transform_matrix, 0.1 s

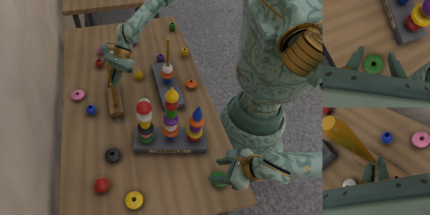R 686 76 100, 37 52 -77, 81 -59 -1, 9. L 335 437 67, 54 -33 -77, -53 -85 0, 57. Base. Camera 529 777 826, -3 -62 -78, -100 6 0
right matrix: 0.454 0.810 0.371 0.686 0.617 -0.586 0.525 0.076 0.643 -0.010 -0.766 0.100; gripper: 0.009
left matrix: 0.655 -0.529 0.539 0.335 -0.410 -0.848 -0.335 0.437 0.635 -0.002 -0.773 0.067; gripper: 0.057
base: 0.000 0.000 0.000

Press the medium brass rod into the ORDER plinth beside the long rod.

right matrix: 0.454 0.811 0.370 0.686 0.617 -0.586 0.526 0.077 0.643 -0.011 -0.766 0.124; gripper: 0.000
left matrix: 0.676 -0.484 0.556 0.373 -0.375 -0.875 -0.306 0.417 0.634 -0.002 -0.773 0.100; gripper: 0.034
